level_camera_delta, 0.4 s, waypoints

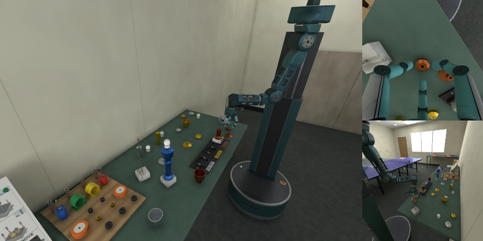R 374 649 1159, 0 100 0, -27 0 -96, 49, tips 0 -33 152, 28 16 152, -29 17 153. Base. Camera 697, 0 47 88, 100 -1 0

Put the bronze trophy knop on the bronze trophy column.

R499531500500500500499t500500500i500501500m500500500 B500500500
